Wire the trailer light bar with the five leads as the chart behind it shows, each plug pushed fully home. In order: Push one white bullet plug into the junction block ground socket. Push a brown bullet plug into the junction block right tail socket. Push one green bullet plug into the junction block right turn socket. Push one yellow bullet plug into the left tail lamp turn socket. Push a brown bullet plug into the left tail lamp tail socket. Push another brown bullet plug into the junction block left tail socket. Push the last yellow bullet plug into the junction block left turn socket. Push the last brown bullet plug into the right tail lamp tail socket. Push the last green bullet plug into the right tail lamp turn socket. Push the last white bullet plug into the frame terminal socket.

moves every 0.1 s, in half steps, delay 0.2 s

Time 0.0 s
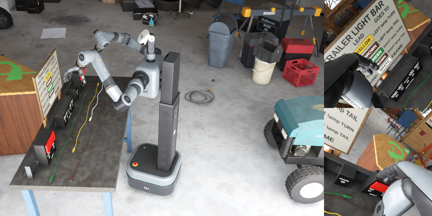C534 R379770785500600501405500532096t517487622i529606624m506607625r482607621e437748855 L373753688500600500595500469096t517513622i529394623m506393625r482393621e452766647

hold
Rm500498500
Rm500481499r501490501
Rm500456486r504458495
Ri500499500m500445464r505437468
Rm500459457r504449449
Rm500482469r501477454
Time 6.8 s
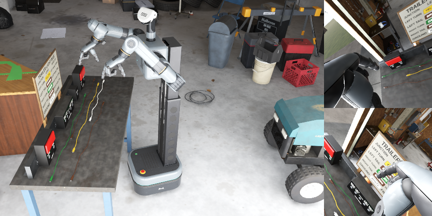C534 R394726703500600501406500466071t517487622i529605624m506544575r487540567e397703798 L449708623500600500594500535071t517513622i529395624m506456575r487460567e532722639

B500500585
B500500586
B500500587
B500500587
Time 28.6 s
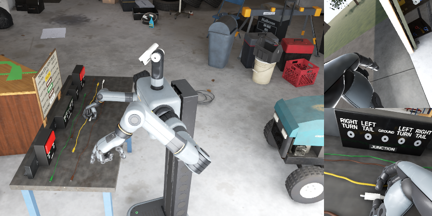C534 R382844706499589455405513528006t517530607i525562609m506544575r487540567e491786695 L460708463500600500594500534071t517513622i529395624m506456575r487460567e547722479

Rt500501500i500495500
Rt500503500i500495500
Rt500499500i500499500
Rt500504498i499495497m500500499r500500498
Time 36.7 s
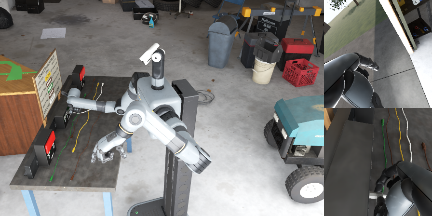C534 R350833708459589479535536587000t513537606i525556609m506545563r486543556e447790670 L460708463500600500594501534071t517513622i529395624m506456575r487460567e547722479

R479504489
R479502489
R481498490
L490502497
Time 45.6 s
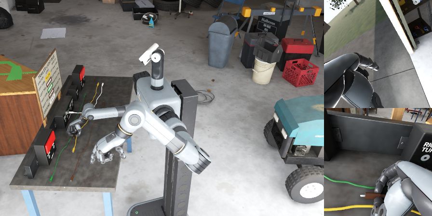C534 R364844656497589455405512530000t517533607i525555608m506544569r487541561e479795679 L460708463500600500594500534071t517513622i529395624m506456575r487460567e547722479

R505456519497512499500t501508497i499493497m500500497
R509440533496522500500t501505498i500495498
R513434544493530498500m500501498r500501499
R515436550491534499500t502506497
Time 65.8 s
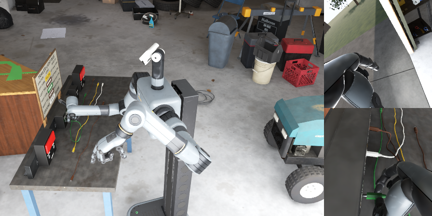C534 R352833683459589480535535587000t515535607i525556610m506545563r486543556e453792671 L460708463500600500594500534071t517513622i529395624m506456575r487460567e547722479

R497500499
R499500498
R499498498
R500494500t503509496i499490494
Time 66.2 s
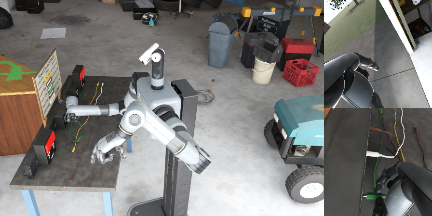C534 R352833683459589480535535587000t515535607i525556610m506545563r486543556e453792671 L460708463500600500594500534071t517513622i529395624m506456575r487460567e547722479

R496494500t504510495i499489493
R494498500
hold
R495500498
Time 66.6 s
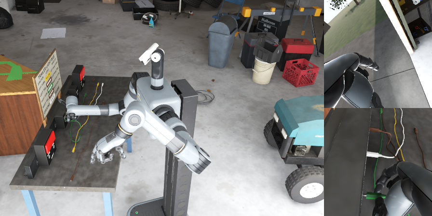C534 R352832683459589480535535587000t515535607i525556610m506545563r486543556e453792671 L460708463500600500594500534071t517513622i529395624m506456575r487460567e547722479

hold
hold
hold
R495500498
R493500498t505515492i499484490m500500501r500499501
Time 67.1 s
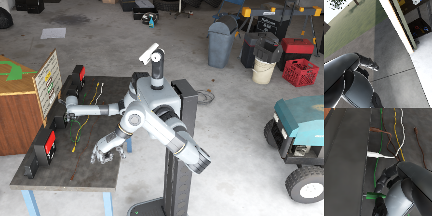C534 R352832683459589480535535587000t515535607i525555609m506545563r486543556e453792671 L460708463500600500594500534071t517513622i529395624m506456575r487460567e547722479

R492500497t506520489i499481486
R491498495
R489498494i499480486
R484498493m500500499r500500499
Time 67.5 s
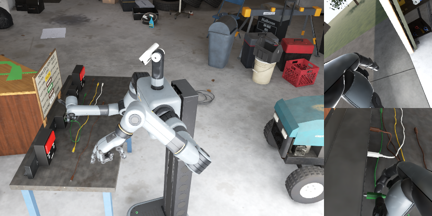C534 R351833683459589480535535587000t515535607i525556610m506545564r486542557e452792671 L460708463500600500594500534071t517513622i529395624m506456575r487460567e547722479

R483496494
R480496493
R479498491
R477496492 L495502498
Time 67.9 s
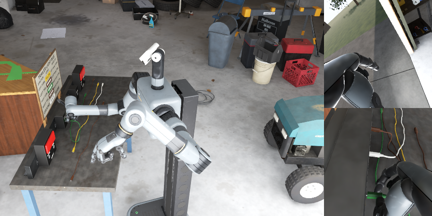C534 R351832683459589481536535587000t514536607i525556610m506545563r486542556e451791670 L460708463500600500594500534071t517513622i529395624m506456575r487460567e547722479

R477494492 L495502498
R479492491
R481496490
R481502490
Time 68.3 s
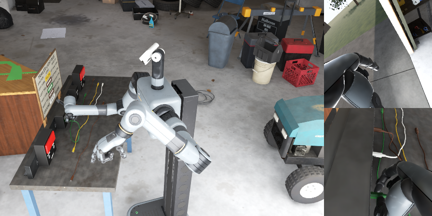C534 R349832683460589481536535586000t513537607i525556610m506545563r486542556e450791670 L460708463500600500594500534071t517513622i529395624m506456575r487460567e547722479

R481500490
R484496491
hold
hold
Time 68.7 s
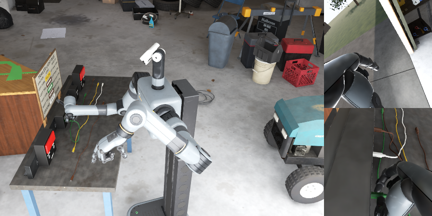C534 R349832683459589481536535586000t513537607i525557610m506545563r486542556e449791670 L461708463499600500594501534071t517513622i529395624m506456575r487460567e547722479

hold
R488496492
R496496495 L492502497
R500498496
R503498497t506514492i499484489
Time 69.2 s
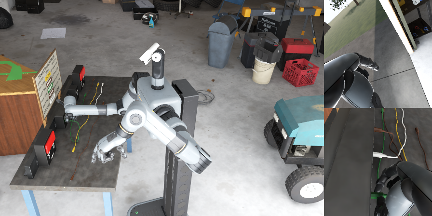C534 R349832683459589480536535586000t513537607i525556610m506545563r486542556e449791670 L461708463500600500594501534071t517513622i529395624m506456575r487460567e547722479

R503498497t502505498i500494497
R502498499t499500500i500501500 L500500500
R503498501t499499500i500501500
R501498502t499498500i500501500
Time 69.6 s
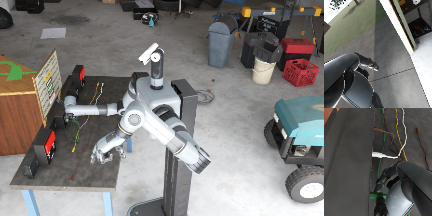C534 R349832683459589480535535587000t513537607i525557610m506545563r486542556e451791670 L460708463500600500594500534071t517513622i529395624m506456575r487460567e547722479

R508488503501496502500t500497499i500502499
R515474505500490504500 L498500501
R519468505498486507500t502493500i501507499m500499504r500499503e531506524
R520464503499484509500t503493501i501507499m500499507r500499505
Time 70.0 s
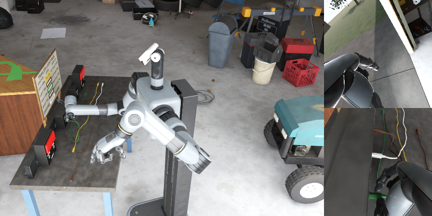C534 R350831683459589480533536587001t512535607i525559611m506545563r486542556e452792671 L460708463500600500594500534071t517513622i529395624m506456575r487460567e547722479

R525462499499476513500t503495501i500505499m500498507r500500506
R529458497498470516500t503498501m500500506r500499506 L502500499
R528462489497468514500t502499500m500501505r500499505 L504500499
R526468479501466513500r500499504
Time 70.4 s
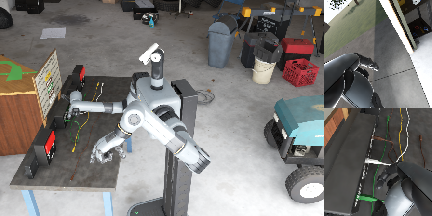C534 R355823684455585473518538591010t515528607i526566609m506543569r487541561e461793676 L459708463500600500594500534071t517513622i529395624m506456575r487460567e547722479

R524482467504464509500
R520494458505464507500m500500501e538496521
R515500451504464505500
R515502449506464504500
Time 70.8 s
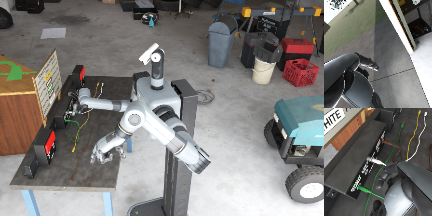C534 R361817679456581462491538592011t517527607i526566609m506544574r487540566e472794681 L460708463500600500594500534071t517513622i529395624m506456575r487460567e547722479

R516502449506464504500
R516504449506462504500i500499500
R516506449507462506500
R514506447507464506500
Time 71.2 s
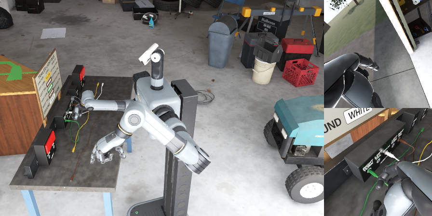C534 R365817667464582455465533588011t517527607i526566609m506544575r487540566e478793684 L460708463500600500594500534071t517513622i529395624m506456575r487460567e547722479

R512508444506464504500e507490517
R512512444506464504500e503488518
R510514444508464503500
R510516443506464504500
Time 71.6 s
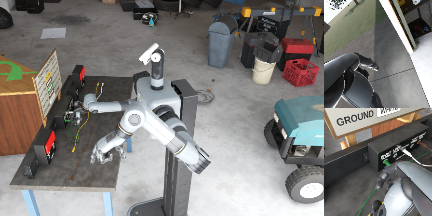C534 R368818655475584451440526576011t517527607i526565609m506544575r487540566e481791687 L460708463500600500594500534071t517513622i529395624m506456575r487460567e547722479

R509516441506464504500
R509518441506464504500
R506520440507464506500
R507524441506464504500
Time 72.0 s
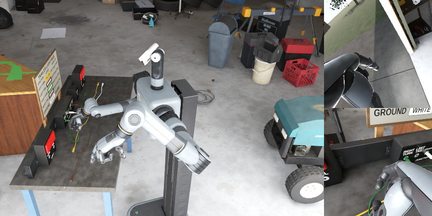C534 R371822643486586451421520558011t517527607i526565609m506544575r487540566e480790689 L460708463500600500594500534071t517513622i529395624m506456575r487460567e547722479

R507540448506468504500
R504554455506474504500e485500500
R502560467503480501500
R498554479501488502500
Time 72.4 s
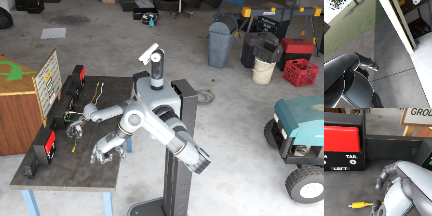C534 R373828630495588453408515536011t517527607i526565609m506544575r487540566e477789690 L460708463500600500594500534071t517513622i529395624m506456575r487460567e547722479

R498532490501494502500
R501510497
hold
hold
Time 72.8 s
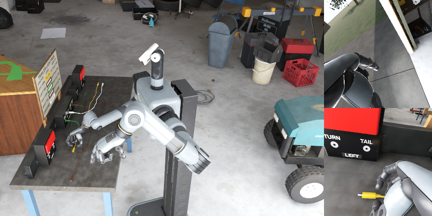C534 R373839625499589455404513527011t517527607i526565609m506544575r487540566e475790688 L460708463500600500594500534071t517513622i529395624m506456575r487460567e547722479

R496506495499498498500
R492514490499494498500
R493518492500494500500
R497520497500496500500
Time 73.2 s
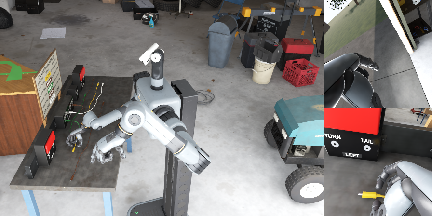C534 R373840624500589454404513526011t517527607i526565609m506544575r487540566e474790688 L460708463500600500594500534071t517513622i529395624m506456575r487460567e547722479

R499516498
R500512500
hold
R500502500
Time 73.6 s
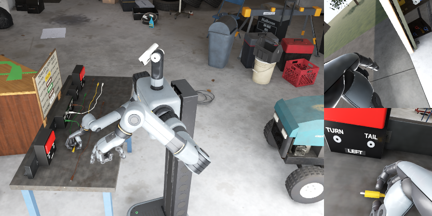C534 R372844623502589454404513523011t517527607i526565609m506544575r487540566e473791687 L460708463500600500594500534071t517513622i529395624m506456575r487460567e547722479

Rt500503500i500498500
Rt500505500i499495500
hold
Ri499496500
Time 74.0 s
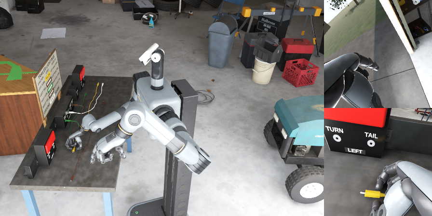C534 R372844623501589454403513523010t517527607i526565609m506544575r487540566e473791687 L460708463500600500594500534071t517513622i529395624m506456575r487460567e547722479

Ri499496500
Rt500501500i499496500
Rt500502500i499496500
Rt500499500i500499500
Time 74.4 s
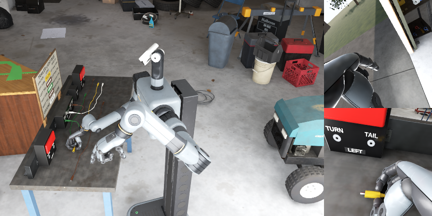C534 R372844623502589455404513523003t517532607i525559609m506544575r487540566e473791687 L460708463500600500594500534071t517513622i529395624m506456575r487460567e547722479

Rt501504498i500496498m500500499r500500499
Rt501508497i499492496m500500497r500500497
Rt501511496i499491495
Rt501509497i499493496m500500497r500500497
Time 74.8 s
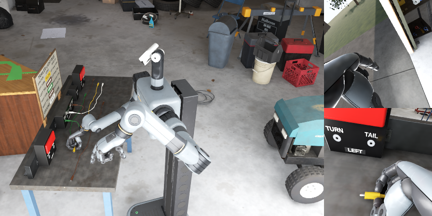C534 R372844623502589455404513523002t517532607i525557609m506544575r487540566e473791687 L460708463500600500594500534071t517513622i529395624m506456575r487460567e547722479

Rt502510496i500492496m500500497r500500497
Ri499491495m500500497r500500497
Rt502507497i500494497m500500497r500500497
R500500500t502509497i500492496m500500497r500500497
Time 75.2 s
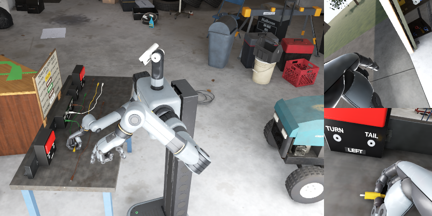C534 R372844623502589455404513523000t517533607i525555608m506544571r487540562e473791687 L460708463500600500594500534071t517513622i529395624m506456575r487460567e547722479

R500488500t501508497i499493497m500500497
R499474498500502500500t501505498i500496498m500500497r500501498
R498458494497512499500i500495498m500500497r500501498
R498446490496522500500m500501498
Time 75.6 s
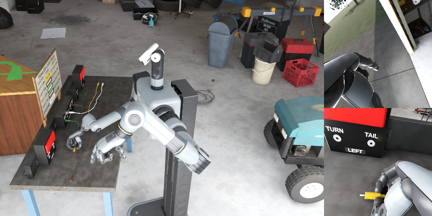C534 R372843623502589454404513523000t516534607i525555609m506544567r487541559e473791687 L460708463500600500594500534071t517513622i529395624m506456575r487460567e547722479

R499438486494528500500r500501499
R500436483493532498500e504514471
R503448480493534498500t502507498i500494497
R505462479493534498500t502508497i499493496r500501500
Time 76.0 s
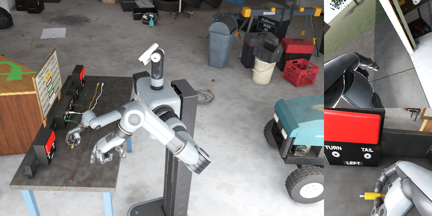C534 R372832621495587452408515536000t516533608i525556609m506545564r487542557e475793684 L460708463500600500594500534071t517513622i529395624m506456575r487460567e547722479

R508472477493534498500t502509496i499492495
R508478477493534498500t502510496i499491495
R508482477493534498500t502511495i499490494
R511484479493534498500
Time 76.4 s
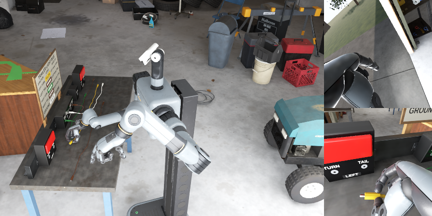C534 R373823617484585450420519557000t516534608i525555609m506545564r486543557e476796675 L460708463500600500594500534071t517513622i529395624m506456575r487460567e547722479

R508484477493534498500t503510495e498510458
R506486476493534498500e486506469
R503492475493534498500t503509496i499492495e478502476
R501496476493534498500t503506497i500495497m500500499e472500479
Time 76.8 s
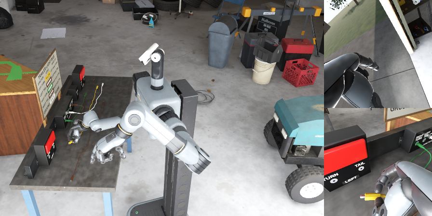C534 R374819612471582451438523575000t515534608i525555609m506545564r486543557e477799665 L460708463500600500594500534071t517513622i529395624m506456575r487460567e547722479

R497498475493534498500t503505498i500495498e468500478
R494502472493534498500e463498476
R491506471493534498500e463496471
R489510472493534498500t502505498e471498458
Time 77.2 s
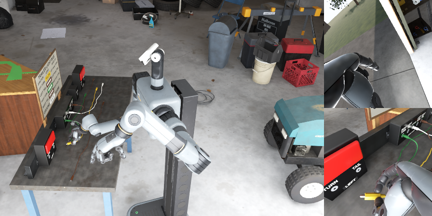C534 R374818607460580455460528587000t516534608i525556609m506545563r486543557e471800660 L460708463500600500594500534071t517513622i529395624m506456575r487460567e547722479

R486514471493534498500e477498447
R483516468493534498500
R483518468493534498500
R481520469493534498500
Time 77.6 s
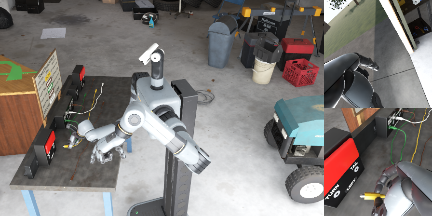C534 R371820601449578463484534593000t516533608i525556609m506545563r486543557e465799651 L460708463500600500594500534071t517513622i529395624m506456575r487460567e547722479

R479522469493534498500
R476524473493532498500e462482459
R471534481493528498500e455480477
R464542490496524500500i500495497m500500501e460480479
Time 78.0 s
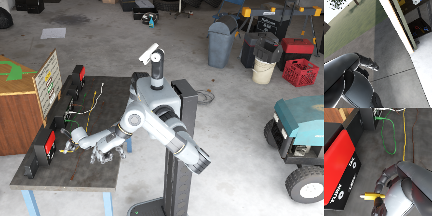C534 R367824594442577473509539592000t516533608i525556609m506545563r486543557e460797638 L460708463500600500594500534071t517513622i529395624m506456575r487460567e547722479

R463544497496518500500t502507497i500494496e469482476
R467538498496512500500i499493496e479484469
R480522499497506499500t502509496i499492496e491490478
R496506500t502510495i499491495
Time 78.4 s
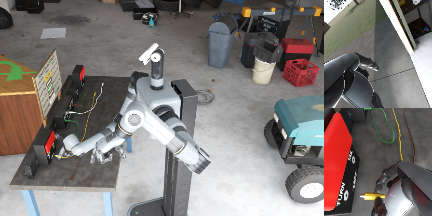C534 R359833592438576481526542587000t516533608i525555609m506545564r486543557e452792632 L460708463500600500594500534071t517513622i529395624m506456575r487460567e547722479

Rt502509496i499492496
Rt503506497i500495497m500500499
Rt503505498
R498500501
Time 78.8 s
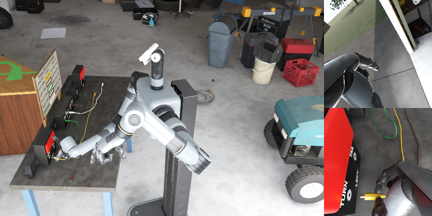C534 R357836591438576482529543586000t516534608i525555609m506545564r486543557e451791629 L460708463500600500594500534071t517513622i529395624m506456575r487460567e547722479

R492502501
R486502503m500500501
R484500504
R485500506
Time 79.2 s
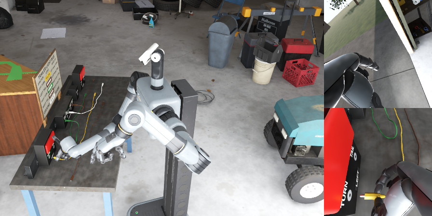C534 R356836592438576482528543586000t516533608i525555609m506545563r486543557e450791629 L460708463500600500594500534071t517513622i529395624m506456575r487460567e547722479

R484500504
R486500501
R489500500
R492498501500502496500e484492502
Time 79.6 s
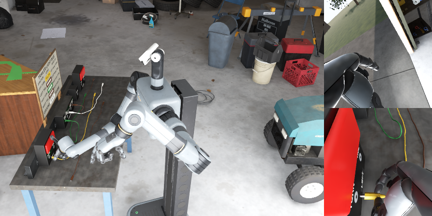C534 R352836592438576482528543586000t516533608i525555609m506545564r486543557e448790629 L460708463500600500594500534071t517513622i529395624m506456575r487460567e547722479

R494492500500502485500e469482497
R494488500499502475500t502506497e461472487
R491486499498502467500t502507497i499494497e454462481
R491488499500502466500t503508496i500493496e453458478
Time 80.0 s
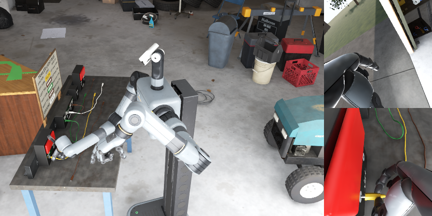C534 R351835592442579483531541585000t516533608i525555609m506545564r486543557e444787628 L460708463500600500594500534071t517513622i529395624m506456575r487460567e547722479

R491492499500502478500t503509496i499492495
Rt504510496i499491495
hold
Ri499490495
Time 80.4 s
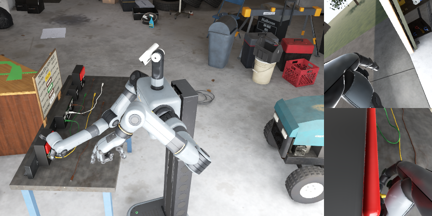C534 R351834592459590483541534585000t515534607i525555609m506545564r486543557e436780624 L460708463500600500594500534071t517513622i529395624m506456575r487460567e547722479

Ri499490494
hold
Rt505512494i499488492
R494500500t506518490i499483488
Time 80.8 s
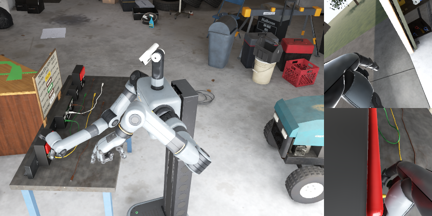C534 R351833592459590483541534584000t515535607i525556609m506545564r486543557e435780624 L460708463500600500594500534071t517513622i529395624m506456575r487460567e547722479

R493498498t506519489i498481487
R493498498t507520489i499481486
R492498497
R490498495
